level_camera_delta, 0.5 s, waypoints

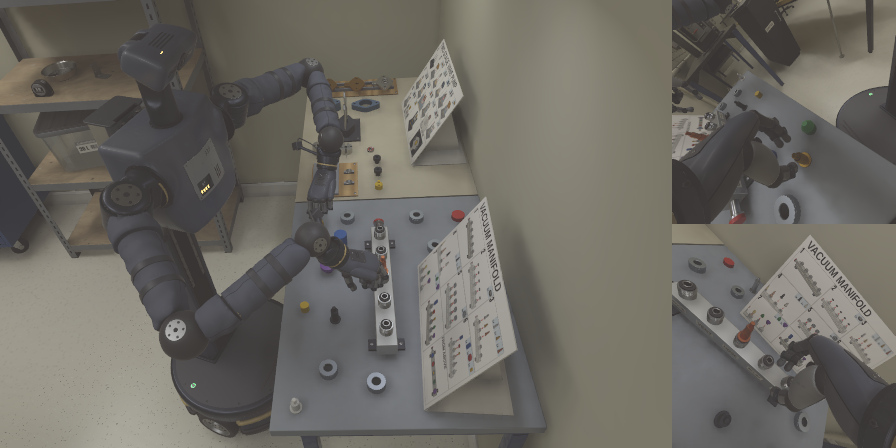R 4 908 729, 0 100 0, 99 0 17, 32, tips 15 23 124, 24 70 125, 6 71 126, -10 41 65, -21 39 60. L -118 989 1076, 0 100 0, 33 0 94, 32, tips 15 -23 124, 23 -70 125, 6 -70 125, -10 -41 66, -22 -38 59. Base. Camera 1062, -5 69 72, 100 7 0

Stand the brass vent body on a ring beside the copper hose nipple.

R500500500500500500499t500500500r500500500l500500500 L500548500500500500501t500500500i500500500m500500500r500500500l500500500 B500500500
